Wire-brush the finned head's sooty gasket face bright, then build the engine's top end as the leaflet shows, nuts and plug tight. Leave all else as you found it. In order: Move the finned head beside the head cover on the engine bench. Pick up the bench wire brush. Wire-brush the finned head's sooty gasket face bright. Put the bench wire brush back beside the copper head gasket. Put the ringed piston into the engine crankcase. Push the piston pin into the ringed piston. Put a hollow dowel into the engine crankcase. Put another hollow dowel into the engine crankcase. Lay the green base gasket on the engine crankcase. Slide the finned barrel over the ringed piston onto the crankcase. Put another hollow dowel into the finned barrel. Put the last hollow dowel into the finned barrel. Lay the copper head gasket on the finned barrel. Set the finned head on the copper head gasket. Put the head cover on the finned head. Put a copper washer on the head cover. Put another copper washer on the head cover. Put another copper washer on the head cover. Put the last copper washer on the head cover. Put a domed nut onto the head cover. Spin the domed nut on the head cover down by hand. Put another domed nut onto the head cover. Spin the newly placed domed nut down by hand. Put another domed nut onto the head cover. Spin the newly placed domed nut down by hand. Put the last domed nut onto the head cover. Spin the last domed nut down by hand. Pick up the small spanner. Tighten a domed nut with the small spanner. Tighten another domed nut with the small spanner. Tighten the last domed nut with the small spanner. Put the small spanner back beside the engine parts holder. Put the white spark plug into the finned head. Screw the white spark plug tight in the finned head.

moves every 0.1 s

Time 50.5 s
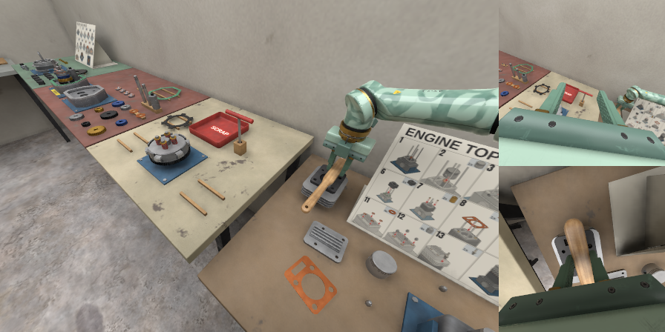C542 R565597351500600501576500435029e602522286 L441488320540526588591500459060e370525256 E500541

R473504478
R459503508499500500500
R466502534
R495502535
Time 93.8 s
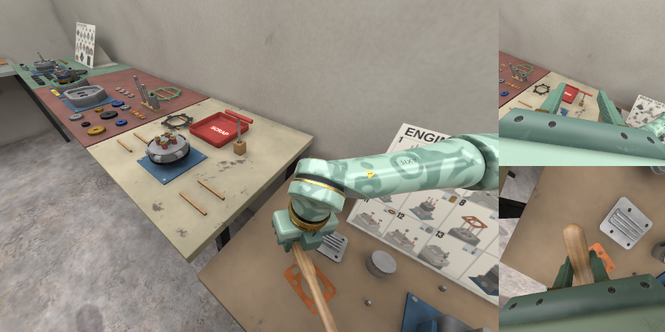C542 R524606296501600502597499525030e596534291 L441488320540526588591500459060e370525256 E500541

R474524441500469501500
R477524443500469501500
R482521452500472501500
R488517463499478500500
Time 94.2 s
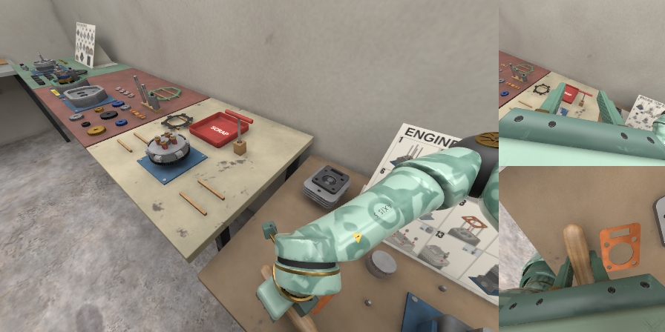C542 R516615275499600502578500563030e583540297 L441488320540526588591500459060e370525256 E500541

R494512476499485500500
R497506487500492500500
R499502495500497500500
R500501497
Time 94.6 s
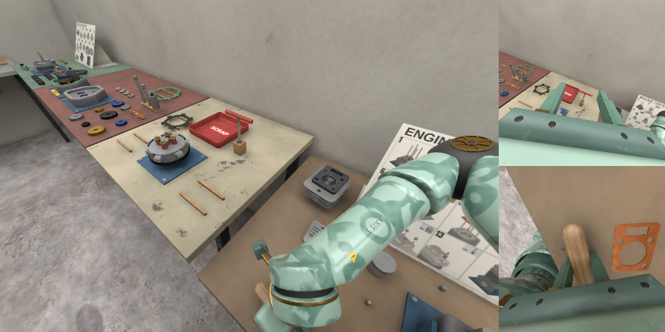C542 R515617270498600502571500571030e577542298 L441488320540526588591500459060e370525256 E500541

hold
hold
R500502499
R500504499
R500505498
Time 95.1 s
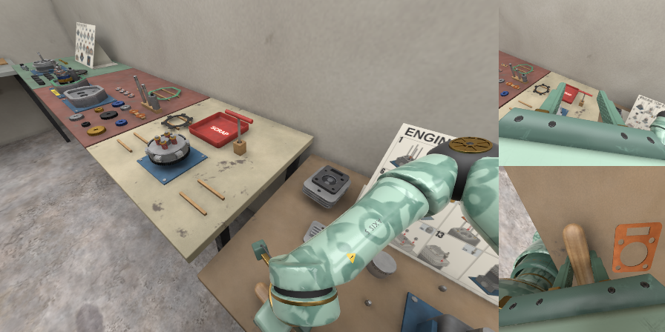C542 R515618270498600501571500571030e578543298 L441488320540526588591500459060e370525256 E500541

R500505498
R500506499
R500506499
R500505498
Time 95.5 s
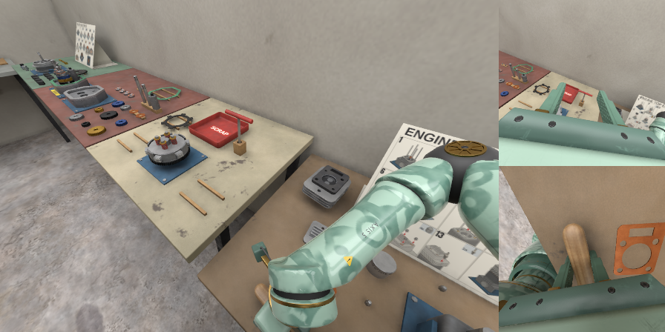C542 R515620270499600501571500571030e577544298 L441488320540526588591500459060e370525256 E500541

R500500499 L500501498
R500500499
hold
hold
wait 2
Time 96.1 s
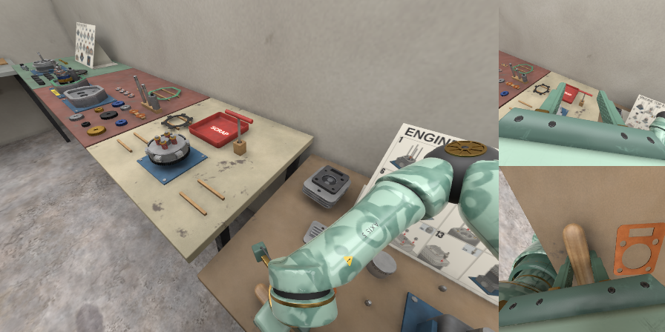C542 R515620270498600502571500571030e577544298 L441488320540526588591500459060e370525256 E500541

R500500498500500500530
hold
hold
hold
R500499498 L503500499499500501500
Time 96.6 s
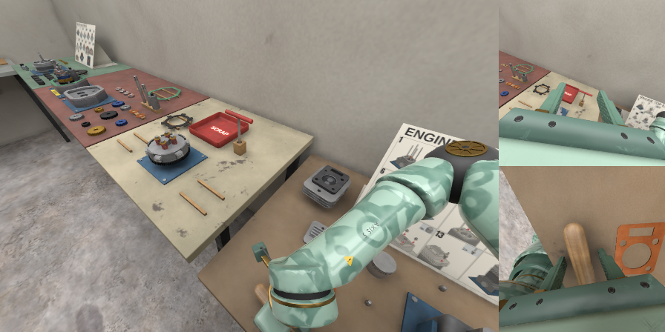C542 R515620270498600501571500571060e578544298 L441488320540526588591500459060e370525256 E500541

R500492498 L513503499495502506500
R501483499 L526508500491505512503
R502474500500500499500 L541521498486509518500
R504466501499500498500 L551535496482513521506
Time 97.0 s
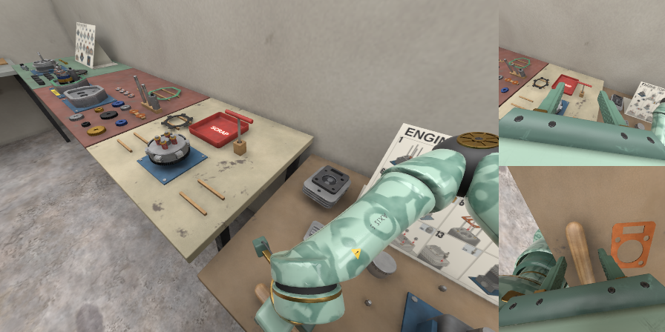C542 R515613270499600502571500571060e578539298 L451492320540543581587509452063e377517264 E500541

R511457507497501496500 L553543492481516518500
R519450514496502495500 L552546488482517514500
R523446518496503495500 L549547484484518508500
R524445520498503496500 L548547481486519504504
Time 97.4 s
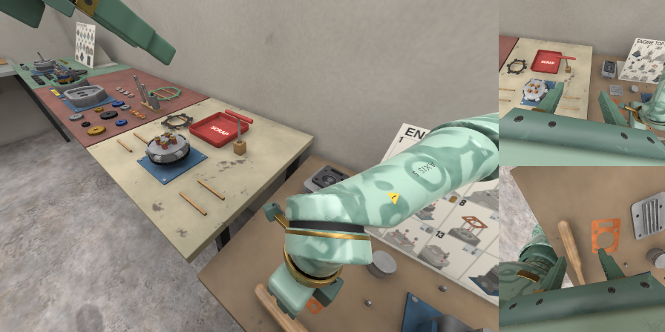C542 R522593276505600497572499569060e587524294 L472511316545570556571511430066e389514276 E500541

R524445522502503499500 L545549478488519499500
R524446524505503502500 L543549475490519494500
R524446525509503506500 L541548473492518490500
R523445526513502509500 L540547472494516487500
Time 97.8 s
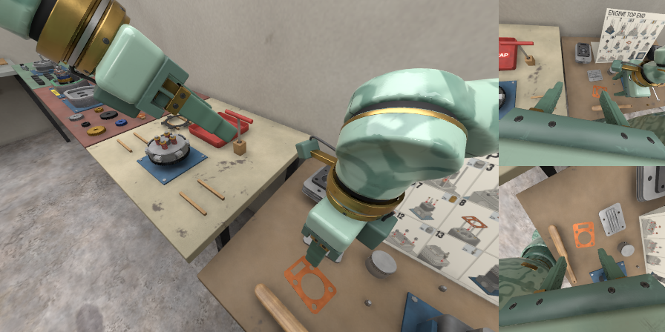C542 R531570286501600503575497566060e603511282 L491531307561573531550495413070e396528286 E500541

R522444528516502512500 L540548471496515485500
R522444528518502514500 L539548472497514484500
R522444528519502514500 L538548475499513484500
R522443528518503514500 L539548477500512485500
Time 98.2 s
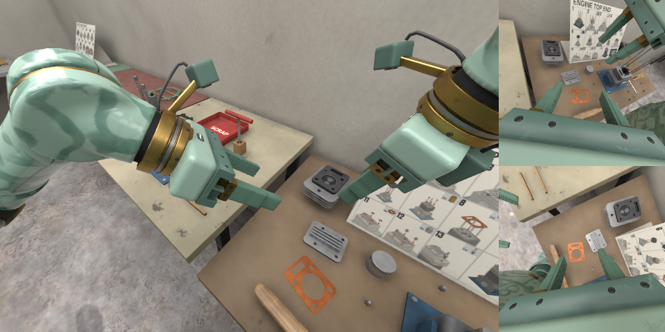C542 R540547298482595527578496563060e619509265 L507551296580559513528483406070e401554287 E500541

R522443528517503514500 L541548480501511487500
R523442528517502514500 L543549483502510488500
R524442527515502513500e511505484 L544548487504510490500
R523444526513502511500e504499491 L545548491505509492500
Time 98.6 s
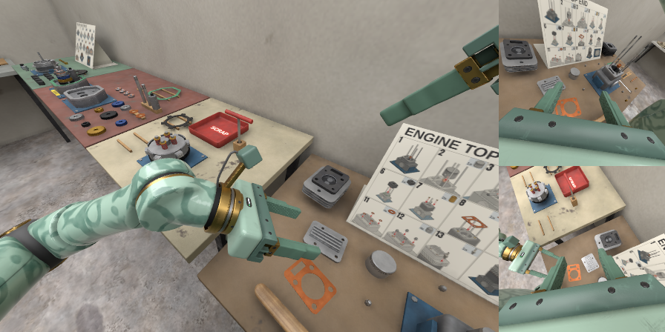C542 R549523310466581548580499560060e626512254 L525571289590544500509482402070e410576282 E500541

R520454522510502508500 L546547496506509495500
R516465517508502506500 L547546500506508498500
R510479510505502504500 L548543505507508501500
R505489505503501502500 L548542509507508503500
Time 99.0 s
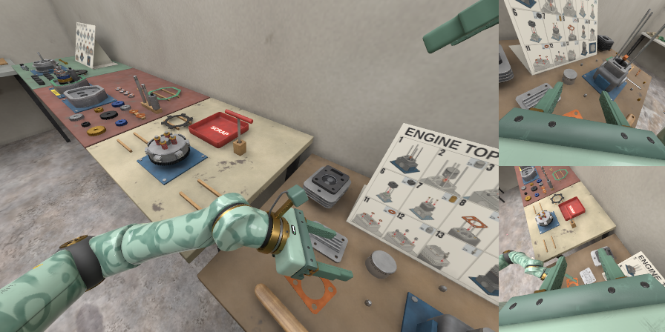C542 R555507318460571557582500558060e627511252 L545589289591540492496489401070e426586281 E500541

R502495501 L543536511507508504500
L536530511507506505500
L528523510506505505500
L521517509504504504500
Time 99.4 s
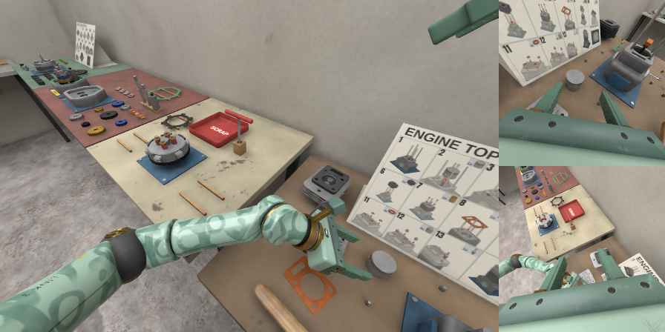C542 R556506318459571558582500558060e627510252 L560601292588545486487497401070e442584284 E500541

L514512508503502503500
L509508505502501502500
L506505502502501502500
L504503501
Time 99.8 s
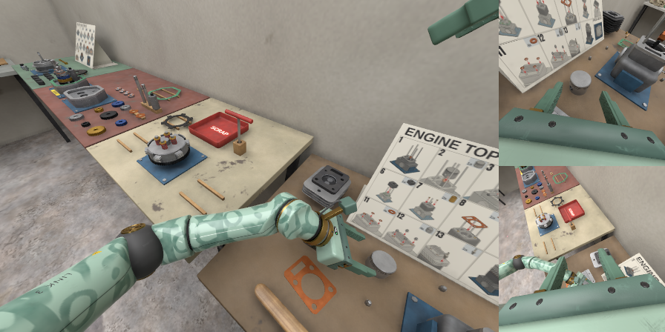C542 R556506318459571558582499558060e627510252 L567606295586549484482500402070e449582285 E500541

hold
L500501499
hold
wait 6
L498501497
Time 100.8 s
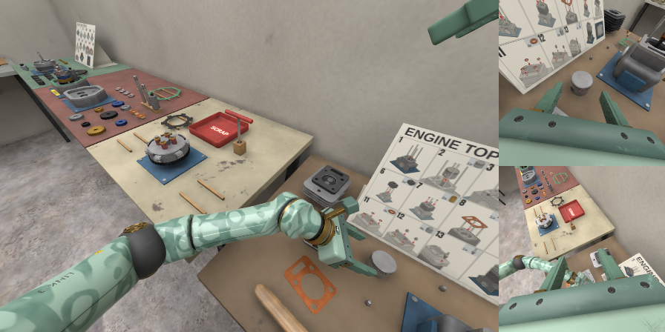C542 R556506318459571558582500558060e627510252 L567606296585550485482500402070e450581285 E500541

hold
hold
hold
L505502497500502500500
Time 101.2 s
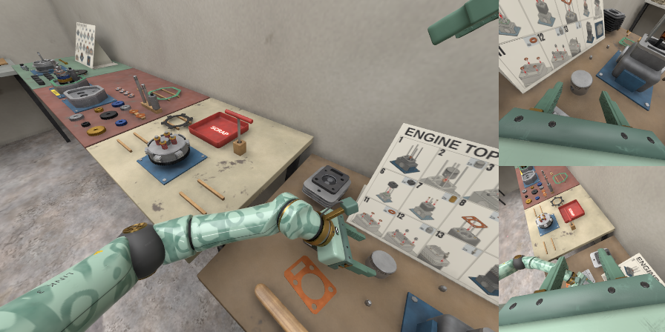C542 R556506318459571558582500558060e627510252 L567606296585550485482500402070e449581285 E500541

L511504496500503500500
L516506495500504500500
L518508495501504501500
L517510495501503501500
